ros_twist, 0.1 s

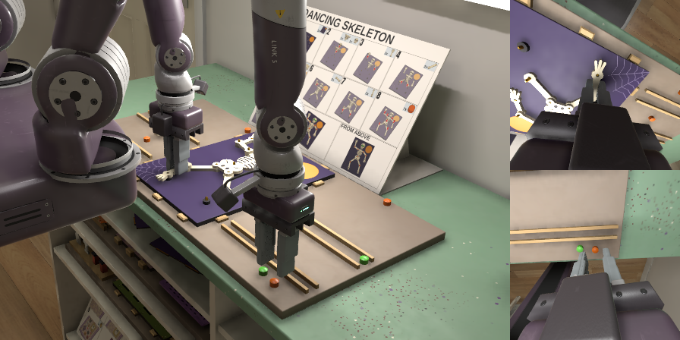R 271 -323 60, 1 0 -100, 14 -99 0, 30. L 326 49 45, -1 1 -100, -26 97 1, 11. Base. Camera -231 -925 610, 54 71 -46, 80 -60 2

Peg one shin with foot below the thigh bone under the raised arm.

right_twist: {linear: {x: 0.000, y: 0.000, z: 0.000}, angular: {x: 0.00, y: 0.00, z: 0.00}}
right_gripper: {position: 0.030}
left_twist: {linear: {x: 0.000, y: 0.000, z: 0.000}, angular: {x: 0.00, y: 0.00, z: 0.00}}
left_gripper: {position: 0.000}
cmd_vel: {linear: {x: 0.000, y: 0.000}, angular: {z: 0.00}}
